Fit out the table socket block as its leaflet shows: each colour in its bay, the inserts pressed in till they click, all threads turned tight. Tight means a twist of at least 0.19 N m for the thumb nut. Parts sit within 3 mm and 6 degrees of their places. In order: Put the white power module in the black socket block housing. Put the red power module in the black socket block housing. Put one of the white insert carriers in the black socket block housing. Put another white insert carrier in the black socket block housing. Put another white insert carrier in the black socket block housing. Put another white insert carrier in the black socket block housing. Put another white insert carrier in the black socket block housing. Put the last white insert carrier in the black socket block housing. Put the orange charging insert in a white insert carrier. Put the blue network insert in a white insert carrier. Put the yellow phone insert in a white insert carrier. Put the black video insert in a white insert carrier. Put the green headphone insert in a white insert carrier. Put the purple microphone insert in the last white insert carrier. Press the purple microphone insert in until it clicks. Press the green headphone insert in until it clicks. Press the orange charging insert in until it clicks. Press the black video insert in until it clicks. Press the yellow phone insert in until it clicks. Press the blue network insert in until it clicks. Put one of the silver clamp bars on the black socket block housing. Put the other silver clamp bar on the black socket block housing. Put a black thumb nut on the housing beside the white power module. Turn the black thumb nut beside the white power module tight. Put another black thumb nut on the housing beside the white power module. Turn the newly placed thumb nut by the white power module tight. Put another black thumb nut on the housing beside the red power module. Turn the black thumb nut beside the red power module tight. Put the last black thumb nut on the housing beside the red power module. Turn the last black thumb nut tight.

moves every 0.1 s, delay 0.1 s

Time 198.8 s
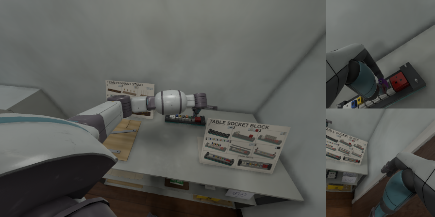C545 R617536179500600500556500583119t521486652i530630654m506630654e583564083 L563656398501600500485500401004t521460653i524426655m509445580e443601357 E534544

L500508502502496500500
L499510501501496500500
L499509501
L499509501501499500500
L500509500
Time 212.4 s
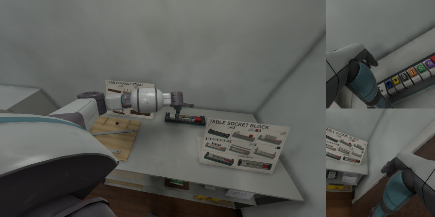C545 R617536179500600500556500583119t521486652i530630654m506630654e583564083 L529656402501600501490502401084t521513652i521372653m508446593e411593354 E534544

hold
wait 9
L490500497t500494502i500501501
L477500494500499500500t500491501i500505501
L463500490500498500500t500488501i500508501
L452500487500497500500t500489500i500509501
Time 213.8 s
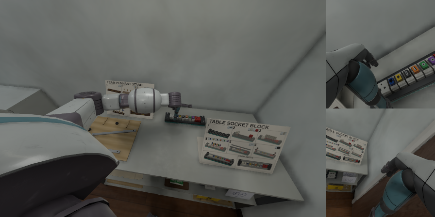C545 R617536179500600500556500583119t521486652i530630654m506630654e583564083 L524656401500600502491502400078t521509653i521374654m508446593e407591352 E534544

L444500485500497500500t500490500i500509500e451475483
L441500484500497500500t500490500i500510500e449469481
L440500484500497500500t500490499i500510500e450466479
L440501483499497500500t501490495i500510498
L441500484499497500500t501489487i500511492
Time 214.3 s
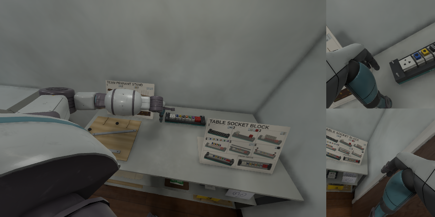C545 R617536179500600500556500583119t521486652i530630654m506630654e583564083 L494656393501600503496503400053t521492653i522390655m508446593e381578342 E534544

L440499484499497500500t502489483i501510487
L440500484499497500500t502493486i503509484
L440500484500497500500t501494492i503508489
L440500484500497501500t500492497i502509494
L440500484t500496499i501505499
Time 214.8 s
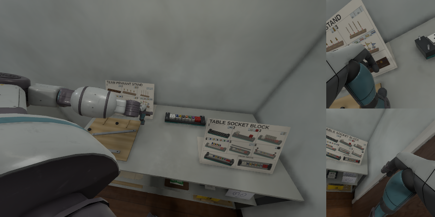C545 R617535179500600500556500583119t521486652i530630654m506630654e583564083 L458656383501600503502503400027t524475634i525409636m508446593e357548325 E534544

L441500484499497500500t500496500i500503500
L440500485500497500500t500501501e485452473
L440501484500497500500t500501499i500505499m500500498
L441503484500497500500t500501500i500502500m500500499
L447511485499497500500t500496499i500502500
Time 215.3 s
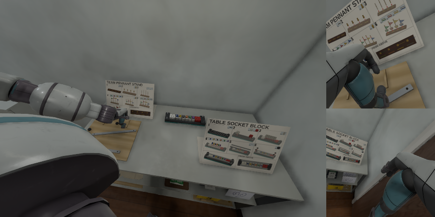C545 R617536179500600500556500583119t521486652i530630654m506630654e583564083 L429657375500600503507503400021t524472634i525415635m508445593e351527314 E534544

L456519488t500497499i500502499
L470526493500499500500t501494498i501505498m500500497
L483527496500499501500t500499500i500499500m500500501
L492522498t500499500i500500501m500500501
L498515499t500501501i500497501m500500502
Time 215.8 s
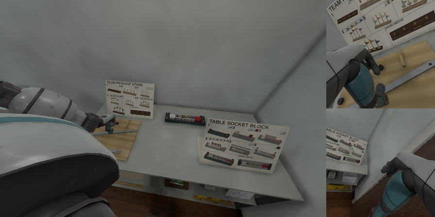C545 R617536179500600500556500583119t521486652i530630654m506630654e583564083 L409667370500600503510503401014t524467632i526419634m508446591e349522310 E534544

L500507500
Li500499500
hold
hold
L500508499
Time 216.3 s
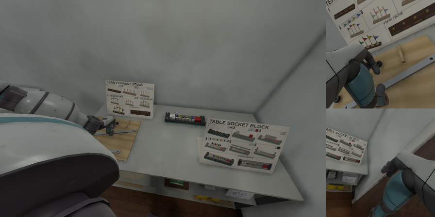C545 R617536179500600500556500583119t521486652i530630654m506630654e583564083 L408671370500600503510503401016t524467633i526416635m508446593e350525312 E534544

L500516499
L500519499
L500518500500499499500
L500515500
L501511500500500500500
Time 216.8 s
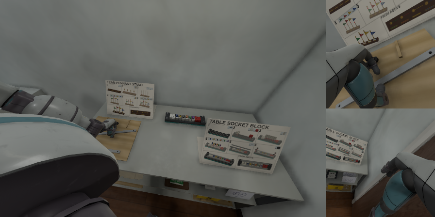C545 R617536179500600500556500583119t521486652i530630654m506630654e583564083 L408678369500600503510503401016t524467633i526416635m508446593e351531314 E534544

L500505500
L500502499
Li499499501
Lt500500501
Lt500499501i500501501
Lt500496501i500504501
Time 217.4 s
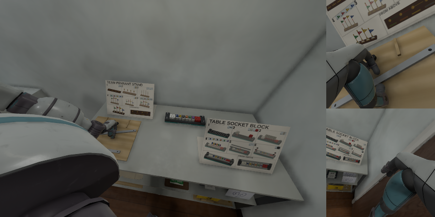C545 R617536179500600500556500583119t521486652i530630654m506630654e583564083 L408681369500600503510503401016t524467633i526417634m508446593e351533316 E534544

Lt500495500
Li500504501
Li500504500
Li500504500
Lt500499500i500504500
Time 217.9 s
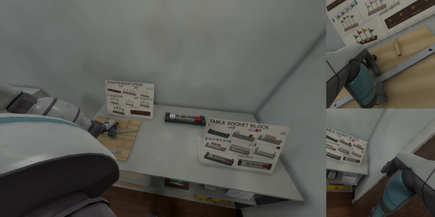C545 R617536179500600500556500583119t521486652i530630654m506630654e583564083 L408681369500600503511503401008t524462633i526423634m508446593e351533315 E534544

Lt500498501i500504501
Lt500502501i500504501
Li500501501
Lt501496498i501503498m500500499
Lt501489496i501508496m500501496
L501500499t501485494i502512494
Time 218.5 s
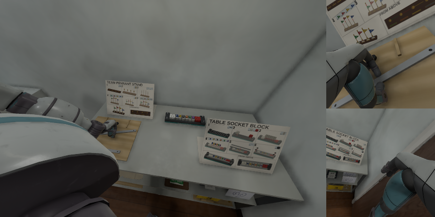C545 R617536179500600500556500583119t521486652i530630654m506630654e583564083 L408681369500600503511503401006t524462633i527426635m508446592e351533315 E534544

L501491500m500500496
L500481500t502485494i503514494m500500496
L500476500i503514493m500500496
L500477500m500500496
L500482500
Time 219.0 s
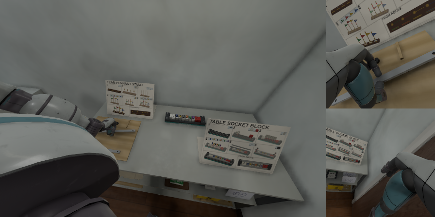C545 R617535179500600500556500583119t521486652i530630654m506630654e583564083 L408674369500600503511503401002t524459633i528427635m508446586e350528313 E534544

L500488500m500500496
L500494500
Lt503485493m500499497
hold
hold
